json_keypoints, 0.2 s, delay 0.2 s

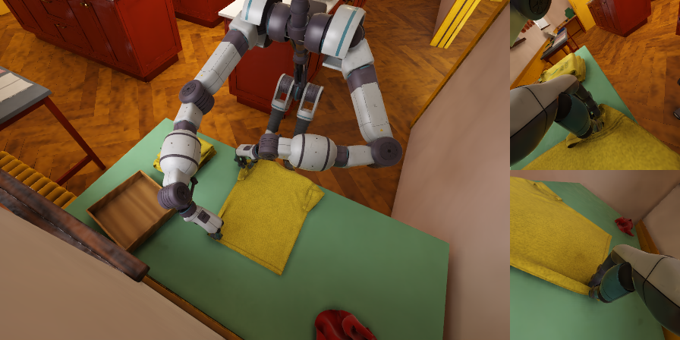R 881 48 21, 0 0 -100, 0 100 0, 0, tips 21 47 154, 31 65 156, 6 63 154. L 524 -1 26, 0 0 -100, 0 100 0, 7, tips 21 -42 153, 30 -71 155, 6 -68 155. Base. Camera 1131 350 974, -51 -26 -82, -48 88 2
{"right": {"points": [880.7, 47.8, 141.5, 881.2, 38.0, 21.5, 881.3, 58.0, 21.5], "thumb": [21.0, 47.4, 154.4], "index": [30.5, 64.7, 155.5], "middle": [6.4, 62.9, 154.0]}, "left": {"points": [524.5, -0.3, 145.5, 524.0, 13.1, 25.5, 524.1, -14.2, 25.5], "thumb": [21.4, -41.5, 153.2], "index": [29.6, -70.5, 154.8], "middle": [5.9, -68.0, 155.1]}, "base": [0.0, 0.0, 0.000]}

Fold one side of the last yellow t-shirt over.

{"right": {"points": [880.5, 47.7, 138.3, 881.0, 37.6, 18.3, 881.1, 57.6, 18.3], "thumb": [24.0, 71.9, 145.7], "index": [29.0, 49.1, 149.5], "middle": [6.2, 58.3, 151.7]}, "left": {"points": [524.7, -2.9, 145.1, 524.3, 7.1, 25.1, 524.3, -13.3, 25.1], "thumb": [21.3, -49.7, 153.4], "index": [29.6, -61.0, 154.6], "middle": [5.9, -60.6, 154.7]}, "base": [-0.1, 0.0, 0.000]}
